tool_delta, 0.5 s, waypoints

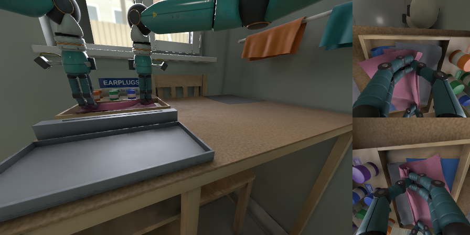R -119 77 450, -7 98 17, 34 19 -92, 0, tips 0 -7 144, 12 3 146, -12 1 146. L -279 79 372, -6 99 15, -34 -16 93, 0, tips 0 7 145, 12 -3 147, -12 -3 147. Base. Head -19 19. Camera 122, 0 32 95, 100 0 0

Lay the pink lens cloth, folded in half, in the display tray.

R500500501500500500501t500516491i500487493m500486493 L500502501499500500500t500503499i500494499m500493499 E501500
